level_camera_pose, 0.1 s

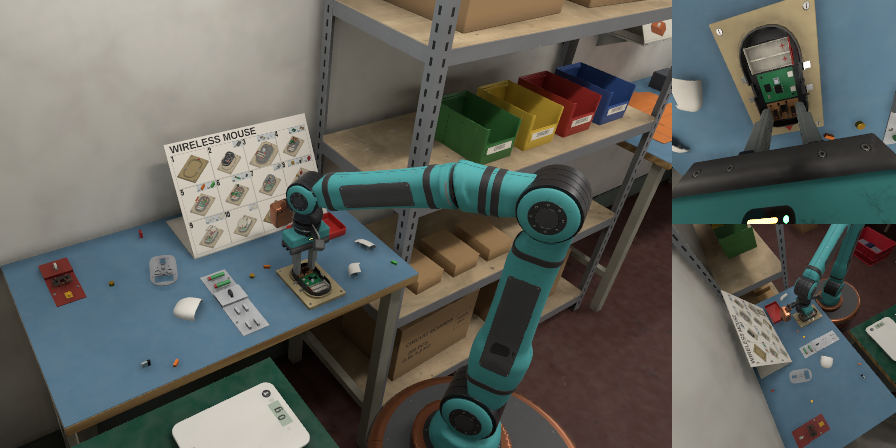R -2 995 1185, 0 100 0, -82 0 -57, 33. Camera 1829, 5 58 81, 100 -8 0
R499749546500600500418500443033

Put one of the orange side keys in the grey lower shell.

R499746546500600500418500443044
